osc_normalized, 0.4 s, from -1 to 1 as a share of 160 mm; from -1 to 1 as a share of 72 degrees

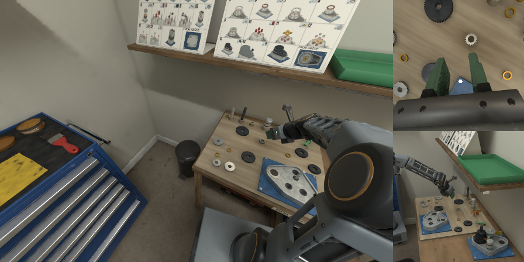R 522 -45 950, 51 26 -82, 46 -89 0, 33. Base. Camera 17 189 1408, 67 19 -72, 28 -96 0

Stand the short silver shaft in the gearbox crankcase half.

[0.441, 0.385, 0.067, 0.001, -0.001, -0.011, 0.30, 0.000, 0.000, 0.000]
